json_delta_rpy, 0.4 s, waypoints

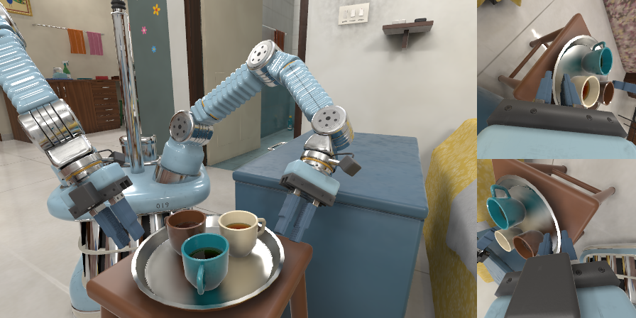R 547 48 493, 23 46 -86, -18 -85 -50, 21. L 606 326 493, 36 -56 -75, -24 -83 50, 21. Camera 1005 134 756, -93 23 -28, 24 97 -1

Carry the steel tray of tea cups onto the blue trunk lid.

{"right": {"position": {"x": 5.2, "y": 16.2, "z": -30.1}, "rotation": {"roll": -0.1, "pitch": 0.2, "yaw": 0.0}}, "left": {"position": {"x": 3.7, "y": -18.6, "z": -29.0}, "rotation": {"roll": 0.1, "pitch": 0.1, "yaw": 0.0}}}
